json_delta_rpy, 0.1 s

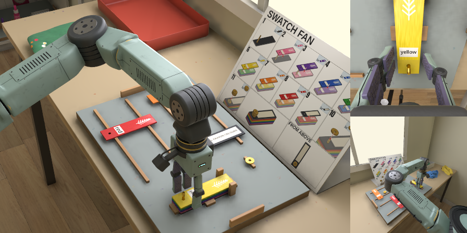R 532 -401 58, 0 0 -100, -26 -96 0, 49. Base. Camera -49 -916 903, 56 54 -63, 70 -71 1

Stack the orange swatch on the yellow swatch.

{"arm": {"position": {"x": 1.2, "y": 1.8, "z": 2.7}}}
